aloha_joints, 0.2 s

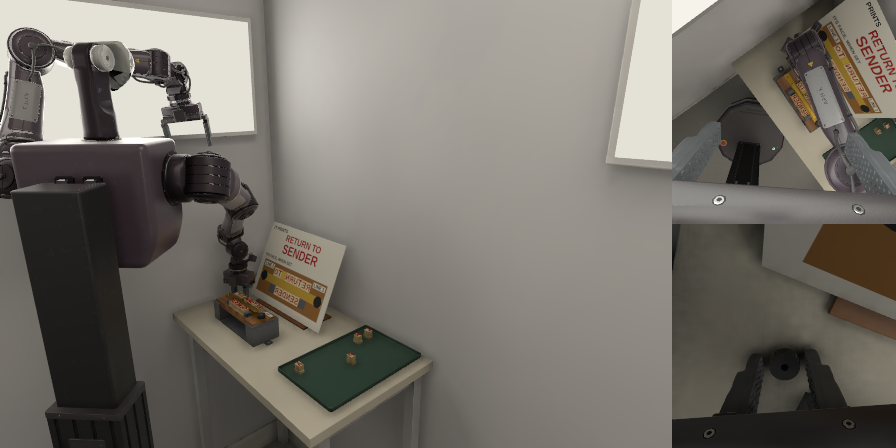R joints 69 1 -122 30 -55 14 -31, 579 -124 14, 0 0 -100, -32 -95 0, 36. L joints 165 0 -130 88 -39 68 -164, 452 -42 613, 13 -9 -99, 9 -99 10, 110. Torso joints 870. Base. Camera -885 -577 738, 96 6 -28, 6 -100 -1
[2.880, -0.007, -2.278, 1.533, -0.674, 1.193, -2.870, 1.00, 1.201, 0.014, -2.124, 0.522, -0.953, 0.252, -0.550, 0.33, 0.870, 0.000, 0.000, 0.000]

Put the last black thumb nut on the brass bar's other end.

[2.880, -0.008, -2.277, 1.533, -0.674, 1.193, -2.870, 1.00, 1.202, 0.027, -2.117, 0.540, -0.947, 0.239, -0.547, 0.18, 0.870, 0.000, 0.000, 0.000]
